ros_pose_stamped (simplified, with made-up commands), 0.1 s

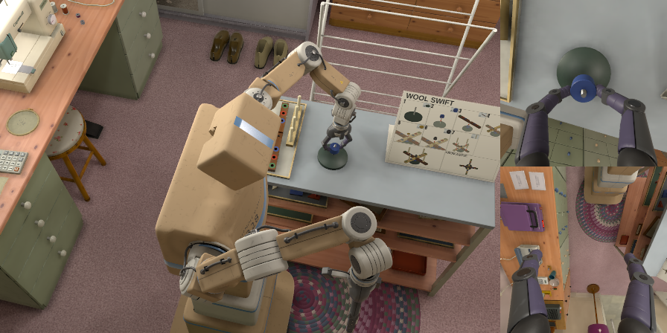R 390 -242 555, 3 0 -100, 0 100 0, 126, tips 0 -74 146, 0 74 147. L 297 517 76, 0 0 -100, 90 43 0, 32, tips 0 24 145, 0 -24 146. Base. Camera 246 -703 1793, -12 52 -84, 97 23 0
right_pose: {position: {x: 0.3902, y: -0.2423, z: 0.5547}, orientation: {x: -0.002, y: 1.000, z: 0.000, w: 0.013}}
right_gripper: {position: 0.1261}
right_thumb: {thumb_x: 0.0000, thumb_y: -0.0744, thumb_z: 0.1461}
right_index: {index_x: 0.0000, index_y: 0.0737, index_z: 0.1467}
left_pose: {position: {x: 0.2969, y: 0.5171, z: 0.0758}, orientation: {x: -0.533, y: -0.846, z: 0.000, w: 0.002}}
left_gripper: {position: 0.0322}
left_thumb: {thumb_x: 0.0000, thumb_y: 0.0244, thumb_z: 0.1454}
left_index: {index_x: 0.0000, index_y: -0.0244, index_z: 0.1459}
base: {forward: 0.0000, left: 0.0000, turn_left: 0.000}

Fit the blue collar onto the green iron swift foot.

right_pose: {position: {x: 0.3902, y: -0.2421, z: 0.5548}, orientation: {x: -0.002, y: 1.000, z: 0.001, w: 0.013}}
right_index: {index_x: 0.0000, index_y: 0.0736, index_z: 0.1468}
left_pose: {position: {x: 0.2969, y: 0.5170, z: 0.0701}, orientation: {x: -0.533, y: -0.846, z: 0.000, w: 0.001}}
left_gripper: {position: 0.0178}
left_thumb: {thumb_x: 0.0000, thumb_y: 0.0106, thumb_z: 0.1402}
left_index: {index_x: 0.0000, index_y: -0.0016, index_z: 0.1380}
